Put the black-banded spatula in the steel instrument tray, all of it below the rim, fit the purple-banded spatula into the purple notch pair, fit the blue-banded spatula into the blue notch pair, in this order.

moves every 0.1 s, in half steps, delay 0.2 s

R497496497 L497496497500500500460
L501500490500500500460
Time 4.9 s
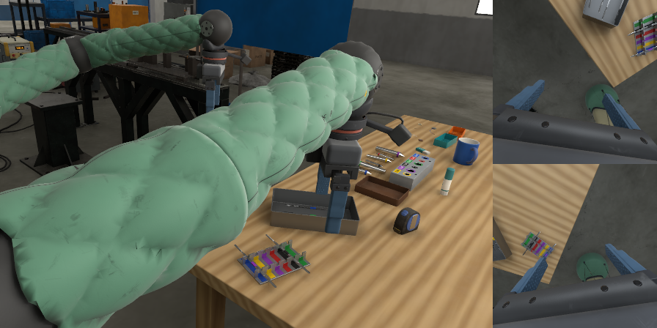C524 R536577386500600500495500400110e460536284 L481576515500600500495500400110e367550562

L511508480500500500460
L526522461500506500460
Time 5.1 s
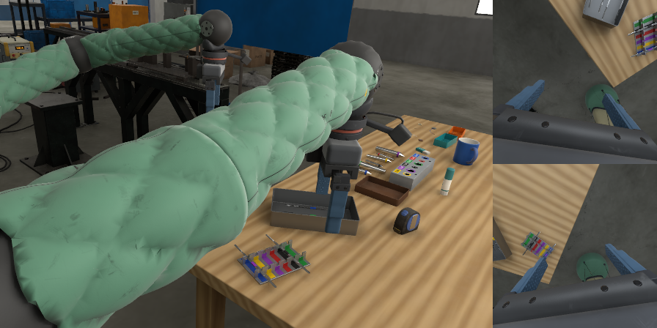C524 R536576386500600500495500400110e460536284 L481576515500600500495500400108e367550562

L543534441500512500460
L554542424500520500460
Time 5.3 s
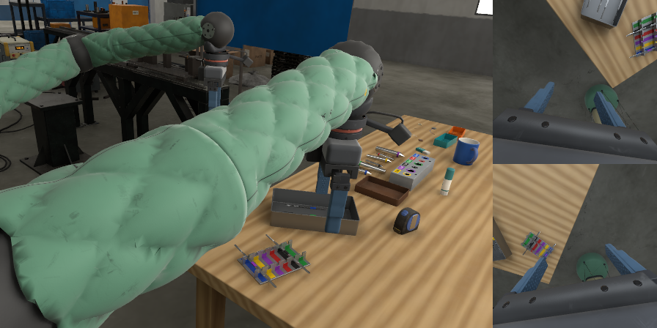C524 R536576386500600500495500400110e460536284 L483577512500600500495500400065e368549562

R497498497 L557546418501528499479e581454465
L557548418501534499500e581456462
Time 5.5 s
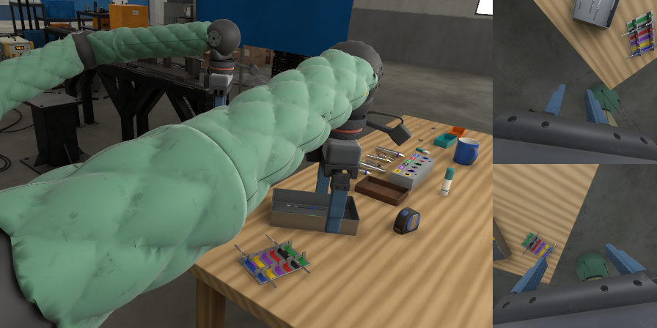C524 R536576386500600500495500400110e460536284 L488582506500600500489500401027e373546560

L557546418499538499500e585462458
R496496499 L557546421499538499500e591468452
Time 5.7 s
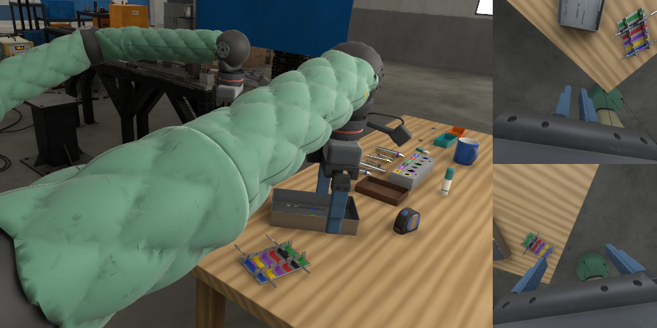C524 R537577386500600500495500400110e460536284 L494587497500600501478501402016e380542557

L558546420499538499500
L558548420499536499500
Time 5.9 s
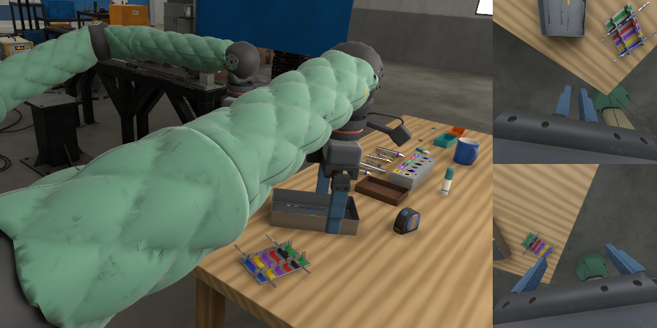C524 R536577385500600500495500400110e460536284 L500592489500600500465500406016e388538553

L558548420499536499500
L558548420500538500500e597492438
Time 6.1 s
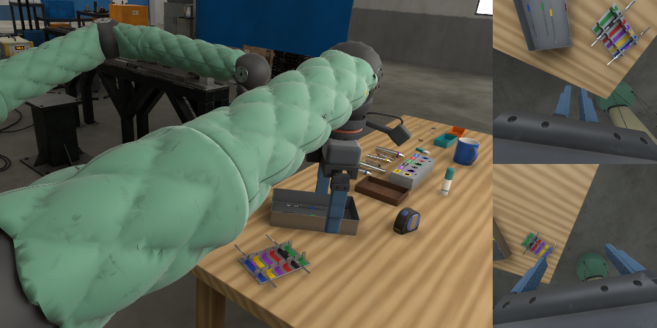C524 R536577386500600500495500400110e460536284 L505596483500600500456500410016e396535548

L557548418501538499500e595494434
L556550420500538497500e592504434
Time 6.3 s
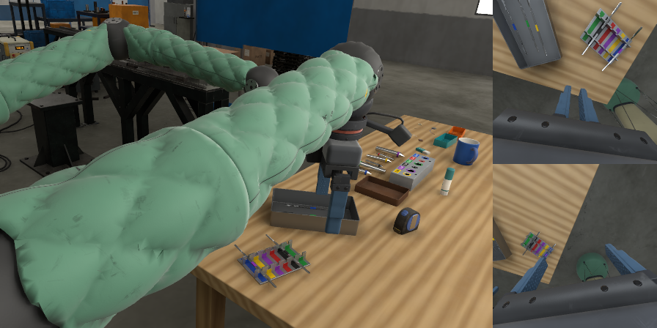C524 R537577386500600500495500400110e460536284 L513603473499600500442500419016e405534543

L554554424499538499500e591516433
L554560427499534499500e589522431
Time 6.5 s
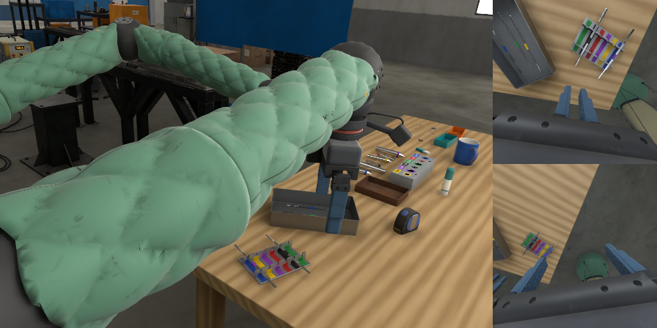C524 R537577386500600500495500400110e460536284 L519609464499600501431500427016e414533537

L550562431499526499500e582526433
L540562444500516497500
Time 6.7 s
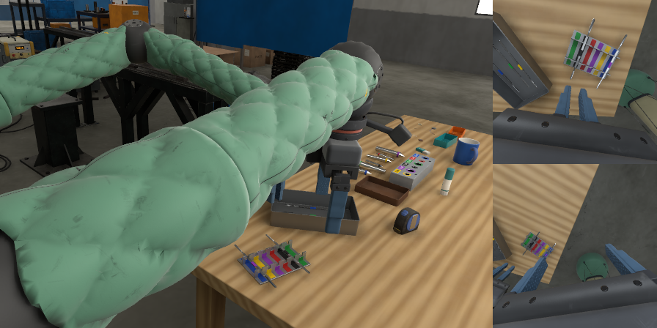C524 R536577385500600500495500400110e460536284 L525615456499600500422500437016e422533531

L529560458501508499500
L516546476
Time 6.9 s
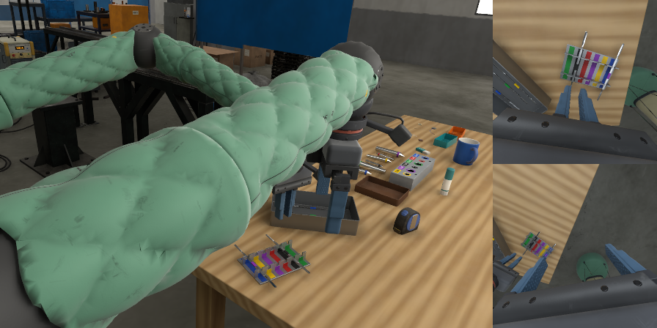C524 R537577386500600500495500400110e460536284 L529621451499600500418500443016e429535525

L507530487
L500516494499500499500
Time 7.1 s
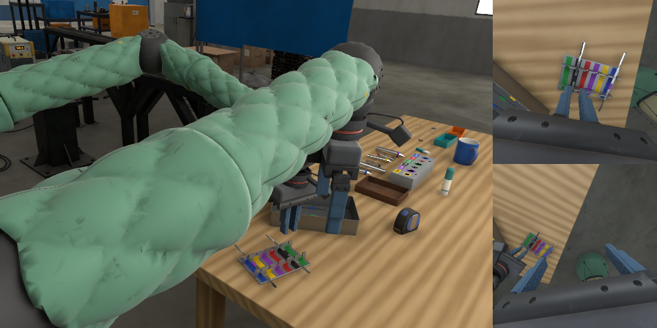C524 R537577386500600500495500400110e460536285 L533629446499600501416500446016e434538520

hold
hold
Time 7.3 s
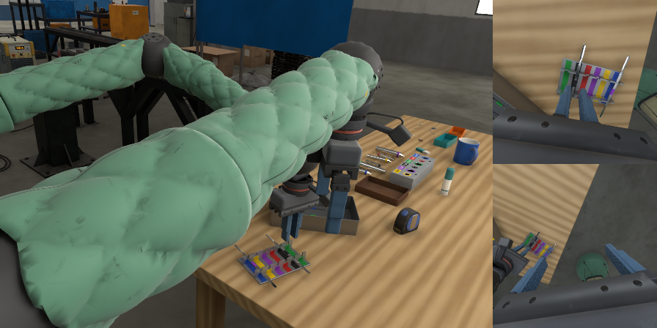C524 R536577386500600500495500400110e460536284 L534632445500600501416500446016e436539519

L499496499
hold
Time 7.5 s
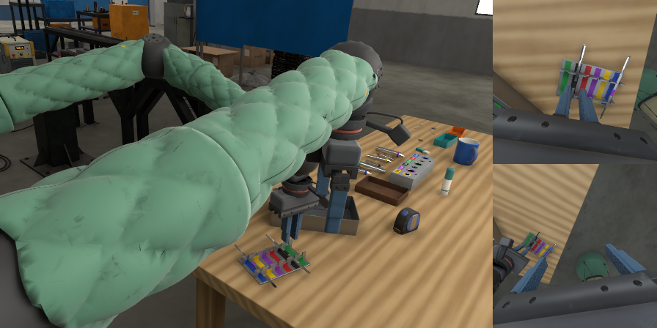C524 R536577386500600500495500400110e460536284 L534632445500600500416500446016e436540519

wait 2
L494492497
hold
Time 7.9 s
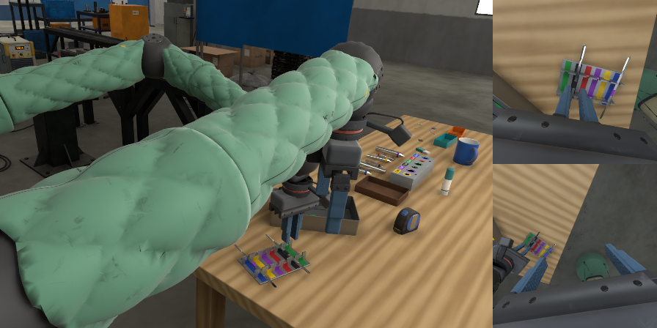C524 R536577385500600500495500400110e460536284 L534632445500600500416500446016e436540519

hold
hold
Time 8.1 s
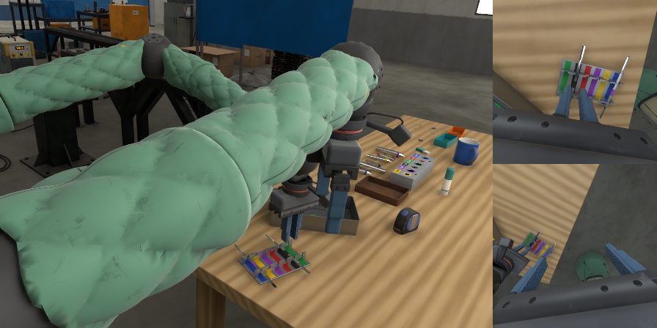C524 R536577386500600500495500400110e460536284 L533632445500600500416500446016e436540519

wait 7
L497512500e516508485
L496528501
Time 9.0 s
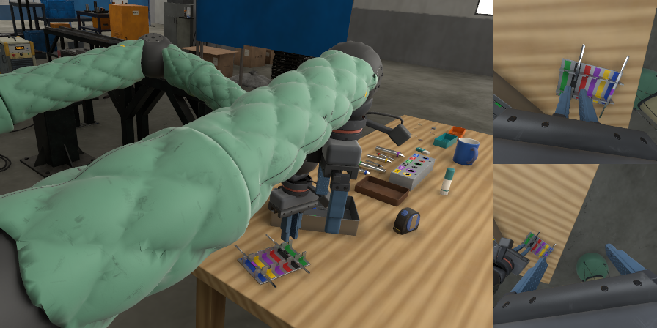C524 R536577386500600500495500400110e460536285 L533632445500600500416500446016e436540519

L496540504
L496542504
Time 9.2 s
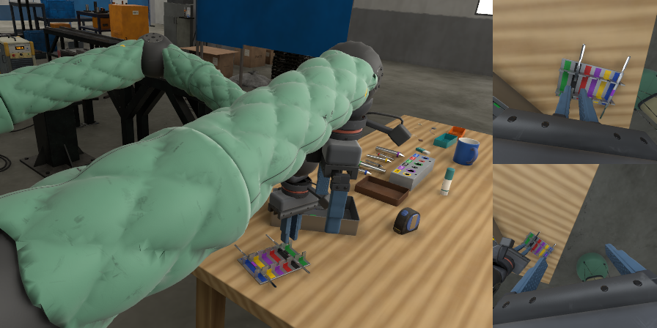C524 R536577386500600500495500400110e460536284 L533634445500600500416500446016e436540519

L497536503
L499522499
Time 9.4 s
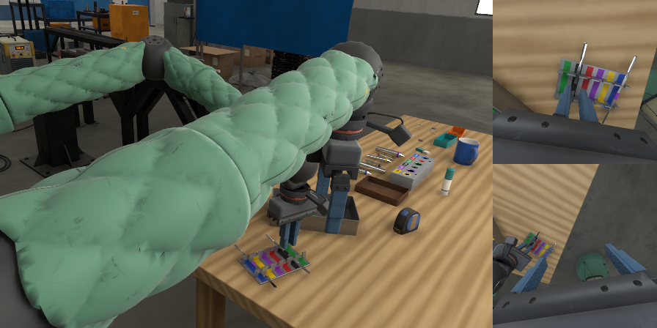C524 R536577385500600500495500400110e460536285 L533639446500600500416500446016e437541519

L497508497
hold
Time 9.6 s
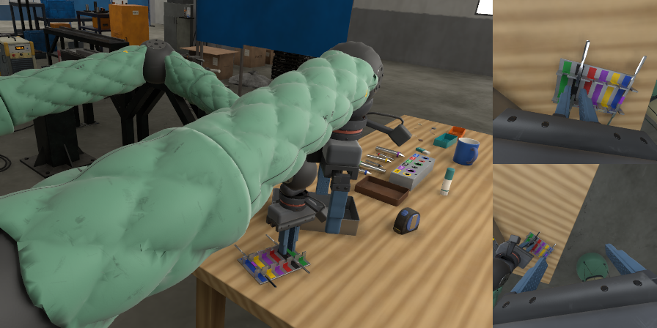C524 R536577386500600500495500400110e460536285 L533642446500600500416500446016e437544519

hold
hold
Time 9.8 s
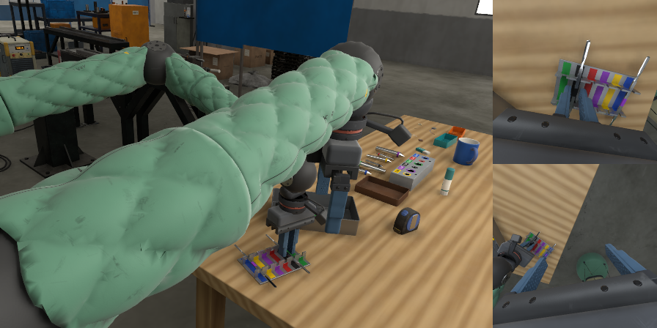C524 R536577386500600500495500400110e460536284 L533643446500600500416500446016e438544519

L499496499500500500484
hold
hold
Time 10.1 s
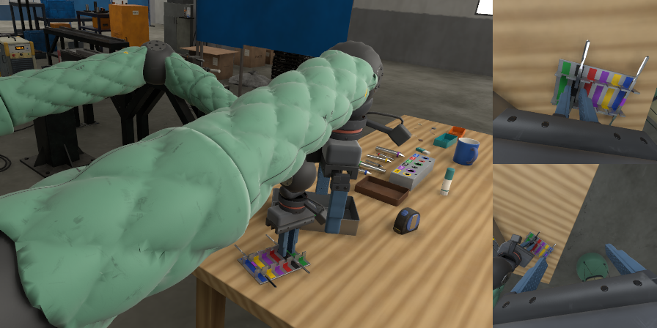C524 R536577386500600500495500400110e460536284 L533643446500600500416500446016e437544519

hold
hold
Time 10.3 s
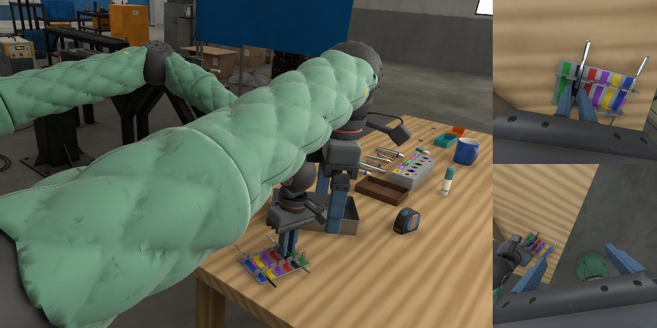C524 R536577386500600500495500400110e460536284 L533643446500600500416500446006e438544519

hold
L499484499
L497470500
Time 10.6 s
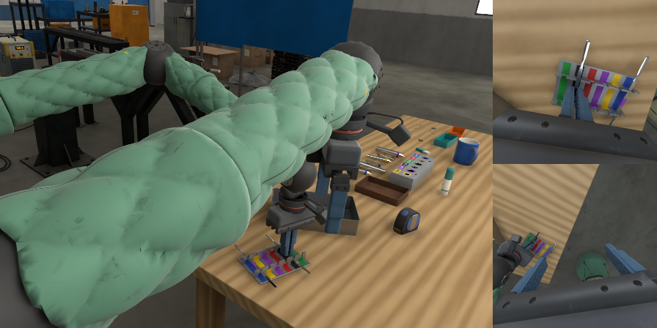C524 R536577386500600500495500400110e460536284 L533643446500600500416500446005e438544519

L501454507500496500500e506490492
L510448518500490500500e503484492
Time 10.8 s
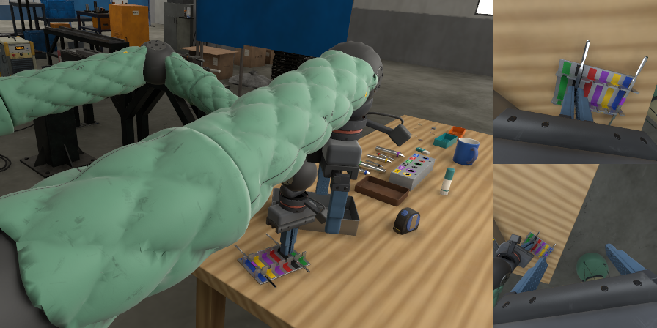C524 R536577386500600500495500400110e460536284 L533642446500600500416500446005e437544519

L524450541500470500500
L536460565500448500500
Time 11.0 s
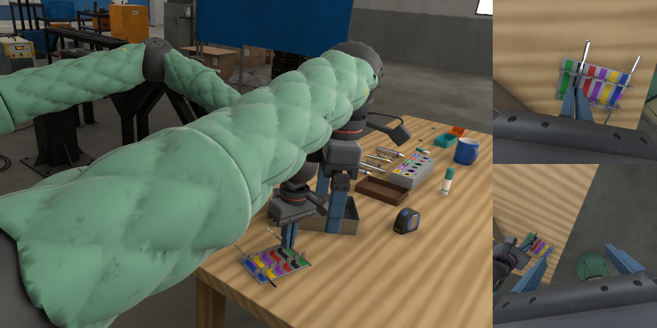C524 R536577386500600500495500400110e460536284 L533639447500600500416500445005e436542520

L548474585500432500500
L550486594501428499500
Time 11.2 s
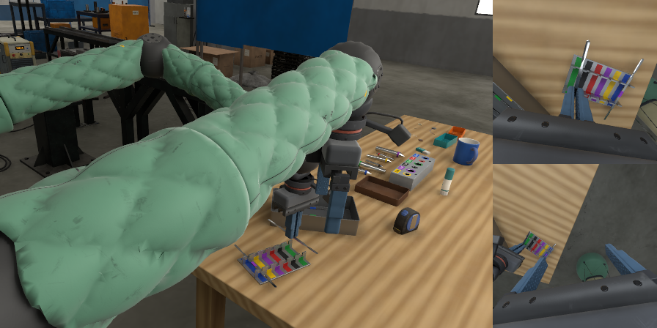C524 R536577386500600500495500400110e460536284 L536634450500600500421500438005e435540520

L552492595503426500500e516534493
L552494592501428499500
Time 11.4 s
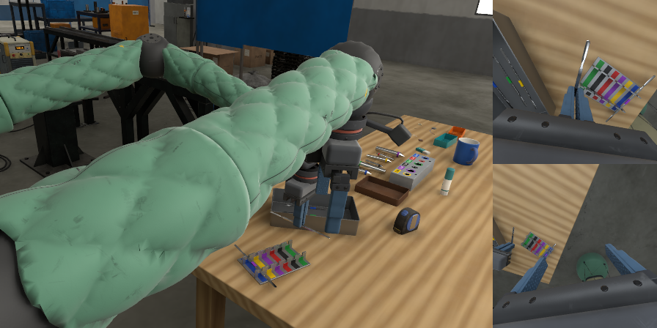C524 R536577386500600500495500400110e460536285 L541631459500600499439499421005e434541521

L543500581501446499500
L535502567501466499500
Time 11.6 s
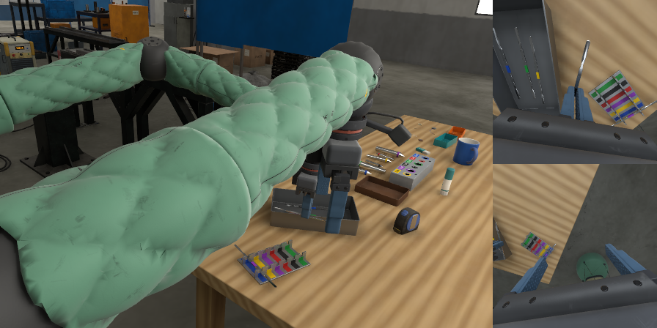C524 R536577386500600500495500400110e460536284 L548630471499600500468500405005e434543522

L522504543
L513502524501496499500
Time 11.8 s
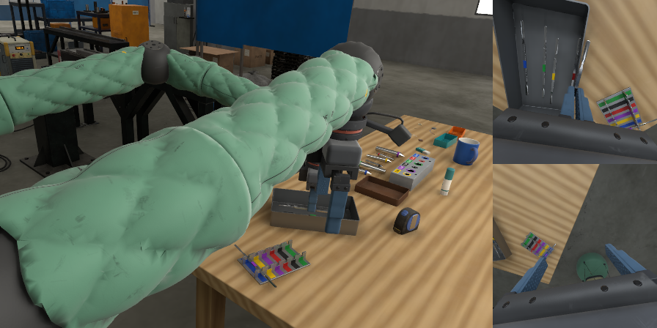C524 R536577386500600500495500400110e460536284 L553631480500600500485500401005e435545522

L504500510
hold
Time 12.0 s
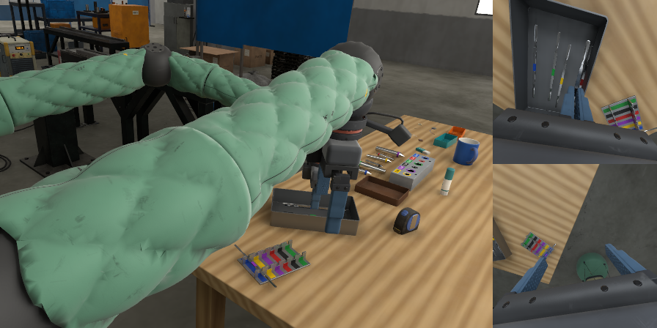C524 R536577386500600500495500400110e460536284 L555631483500600500489500401005e436546522

hold
L497496497500500500500
